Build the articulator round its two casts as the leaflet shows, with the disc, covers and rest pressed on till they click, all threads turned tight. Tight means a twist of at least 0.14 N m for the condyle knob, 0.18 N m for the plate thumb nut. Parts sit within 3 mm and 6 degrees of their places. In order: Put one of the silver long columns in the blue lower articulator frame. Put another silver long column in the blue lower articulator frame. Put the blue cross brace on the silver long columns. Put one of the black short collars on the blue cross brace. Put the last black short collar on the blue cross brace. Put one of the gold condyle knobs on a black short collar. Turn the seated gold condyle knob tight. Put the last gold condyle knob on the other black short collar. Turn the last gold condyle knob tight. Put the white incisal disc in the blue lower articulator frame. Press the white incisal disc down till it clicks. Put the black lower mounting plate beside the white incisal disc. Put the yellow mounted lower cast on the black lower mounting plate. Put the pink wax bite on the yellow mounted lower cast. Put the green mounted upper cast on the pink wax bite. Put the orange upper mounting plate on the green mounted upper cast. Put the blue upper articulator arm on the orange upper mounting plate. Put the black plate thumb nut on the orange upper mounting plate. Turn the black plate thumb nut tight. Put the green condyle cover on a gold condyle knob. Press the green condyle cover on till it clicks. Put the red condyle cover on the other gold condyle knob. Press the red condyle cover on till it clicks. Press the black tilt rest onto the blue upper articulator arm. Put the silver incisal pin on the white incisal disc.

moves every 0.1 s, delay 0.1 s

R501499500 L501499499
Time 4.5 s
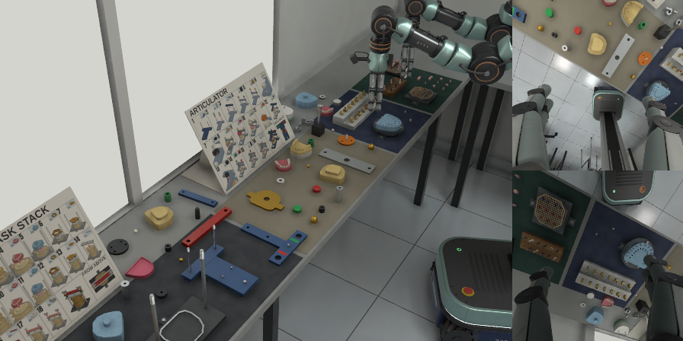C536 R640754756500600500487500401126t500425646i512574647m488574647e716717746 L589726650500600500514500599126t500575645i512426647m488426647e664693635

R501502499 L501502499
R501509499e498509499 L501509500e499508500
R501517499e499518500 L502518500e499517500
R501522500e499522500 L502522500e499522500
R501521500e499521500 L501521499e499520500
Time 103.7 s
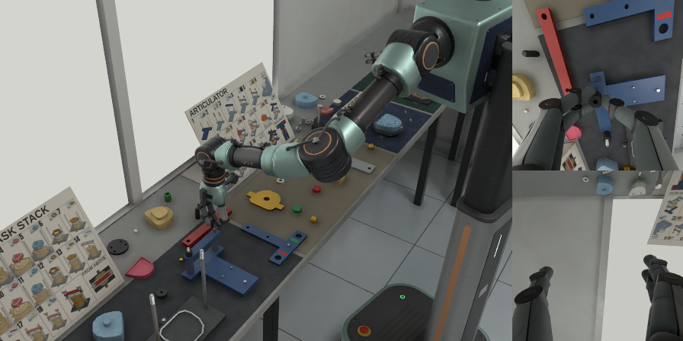C536 R609723723431525569432512428126t500425646i512574647m488574647e707725632 L470775560497600503563504423006t500512644i512489646m488489646e537692520

L502504500
L501504500
L501504500
L502504500
L502504500
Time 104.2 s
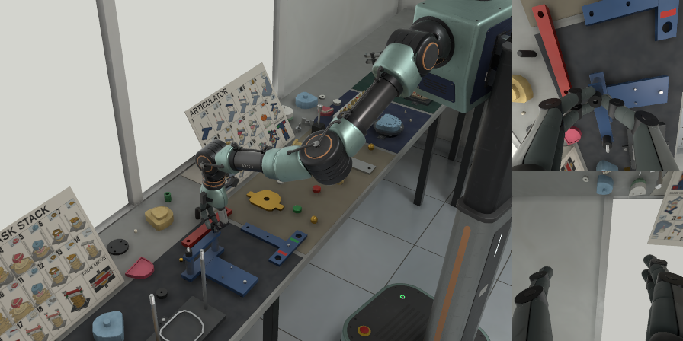C536 R609723723431525569432512428126t500425646i512574647m488574647e707725632 L470778560497600503563504423006t500512644i512489646m488489646e538694521

L501504500
L501504500
L502504500
L502502500
hold
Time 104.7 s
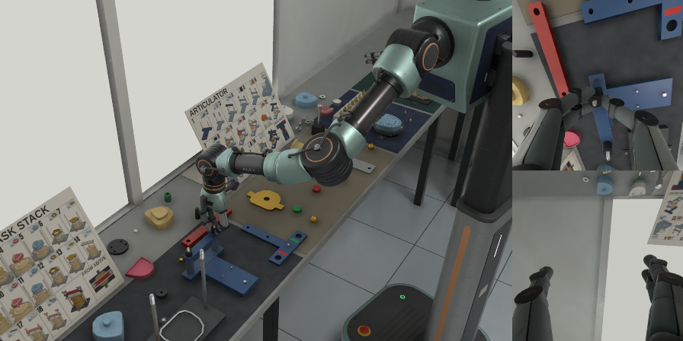C536 R609723723431525569432512428126t500425646i512574647m488574647e707725632 L471781560497600503563504423006t500512644i512489646m488489646e539697523

L501499500
hold
hold
Lt500491496i500509496m500507497
Lt500501500i500501500m500501500
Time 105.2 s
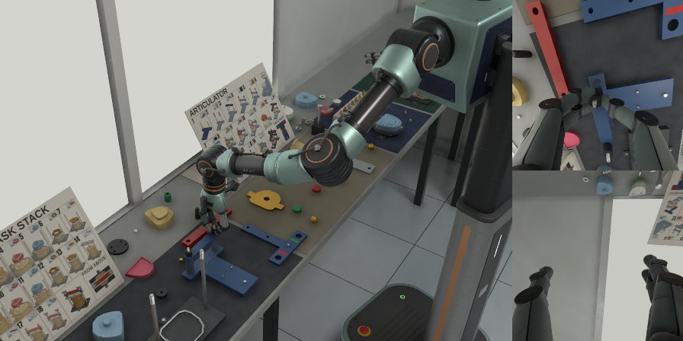C536 R609723723431525569432512428126t500425646i512574647m488574647e707725632 L470781560497600503563504423006t500512645i512488646m488489646e539697523

Lt500501500i500499500m500499500
Lt500502500i500497500m500497500
Lt500503500i500496500m500496500
Lt500506500i500494500m500493500
Li500494500m500494500
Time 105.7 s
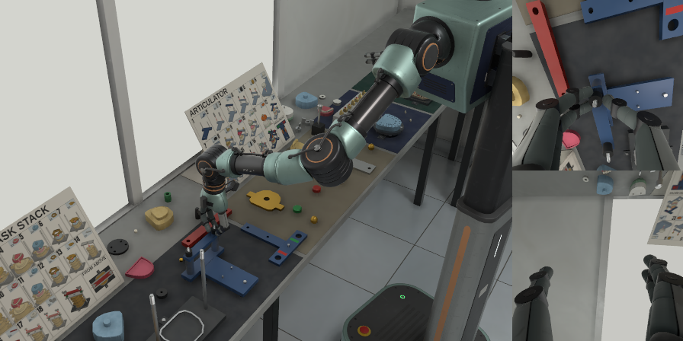C536 R609723723431525569432512428126t500425646i512574647m488574647e707725632 L470781560497600503563504423016t500517645i512484646m488484646e539697523

Li500496500
hold
Lt500501500
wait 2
L501485500t500503500i500497500m500497500
L502472500
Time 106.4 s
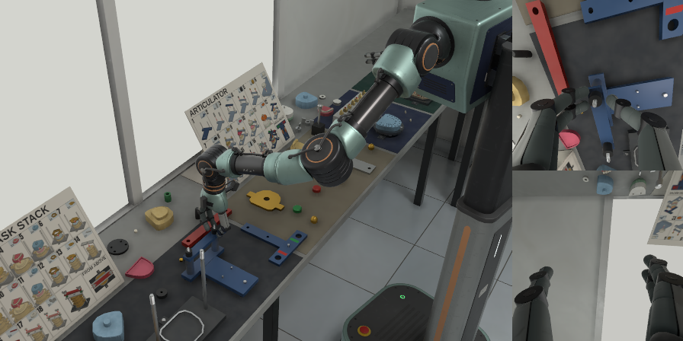C536 R609723723431525569432512428126t500425646i512574647m488574647e707725632 L470779560497600503563504423025t500522645i512479646m488480646e538695522

L506470502500499500500
L512474505500497499500
L520482509500495499500
L528491513500493499500
L537499517500490499500
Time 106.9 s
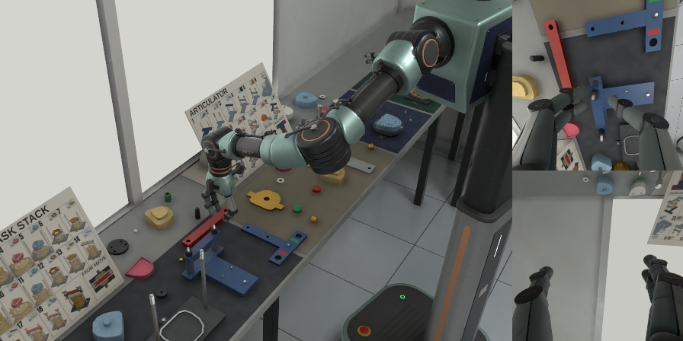C536 R609723723431524569432512428126t500425646i512574647m488574647e707725632 L478768563498600503569503427029t500524645i512477646m488477646e535679514

L543505520500488499500
L548511522500486499500
L548515522500485499500
L549517523500485499500
L549517523500486499500
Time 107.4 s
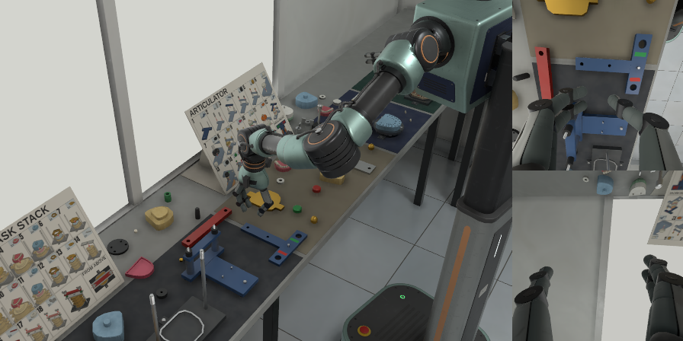C536 R609723723431525569432512428126t500425646i512574647m488574647e707725632 L502775574499600502584502447030t500524645i512477646m488477646e542686511

L549518523500486499500
L548518523500486500500
L548518523499486500500
L549519523499486499500
L548519522499486499500
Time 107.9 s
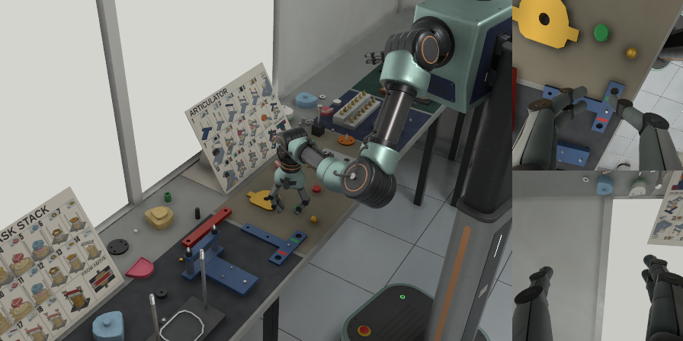C536 R609723723432525569432512428126t500425646i512574647m488574647e707725632 L528785586499600501595501470030t500524645i512477646m488477646e569713519

L545517521499487499500
L535513517500490500500
L524509511500494500500
L513505505500497500500
L505502502
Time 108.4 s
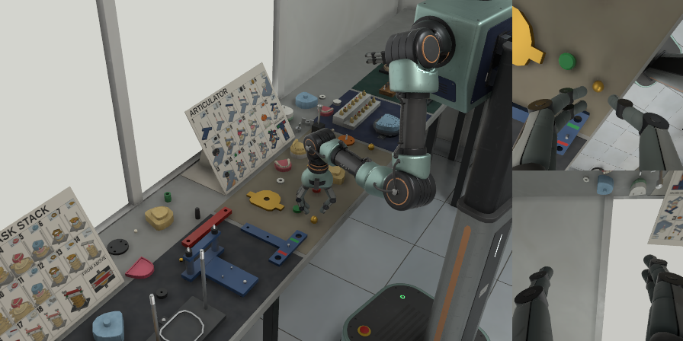C536 R609723723431524569432512428126t500425646i512574647m488574647e707725632 L544791594500600500599500486030t500524645i512477646m488477646e592724531

L502501501500499500500
hold
hold
hold
hold
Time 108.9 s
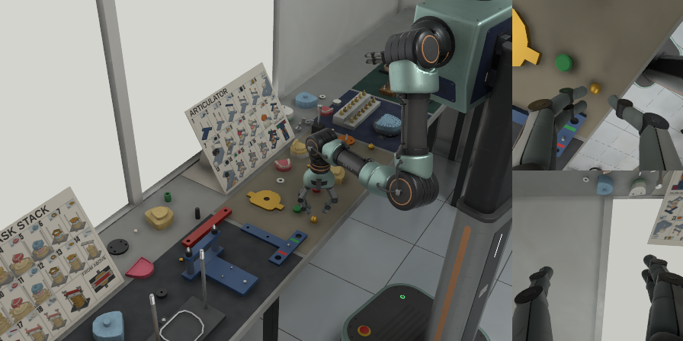C536 R609723723431524569432512428126t500425646i512574647m488574647e707725632 L545792594500600500599500487030t500524645i512477646m488477646e593724531

hold
hold
L499500499
hold
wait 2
L500510500
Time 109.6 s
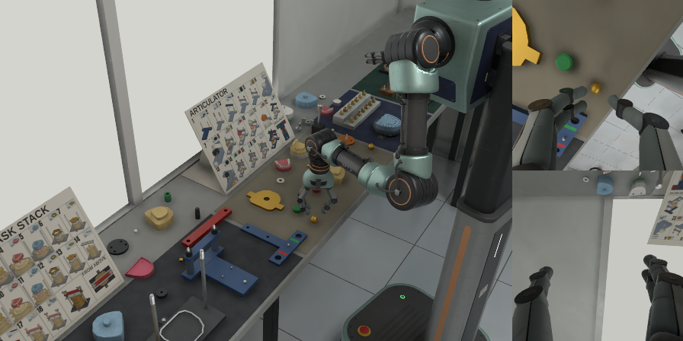C536 R609723723431524569432512428126t500425646i512574647m488574647e707725632 L544792594500600500599500487030t500524645i512477646m488477646e592724531

L499521500500500499500
L499523501
L500519501
L500510500
hold
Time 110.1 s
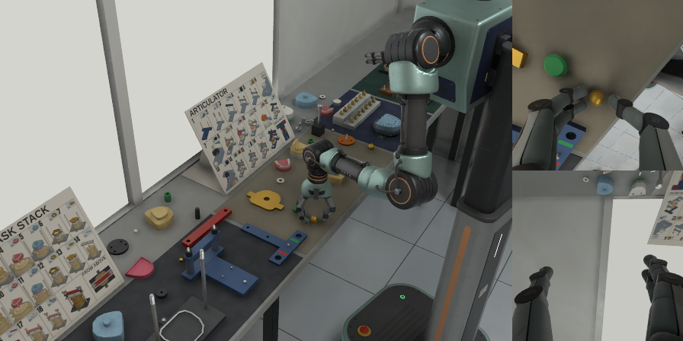C536 R609723723431525569432512428126t500425646i512574647m488574647e707725632 L544802594501600500599499487030t500524645i512477646m488477646e593726535

hold
L501500500t500497500i500503500m500503500
Lt500496500i500504500m500504500
hold
Lt500496500i500504500m500504500
Lt500496500i500504500m500504500
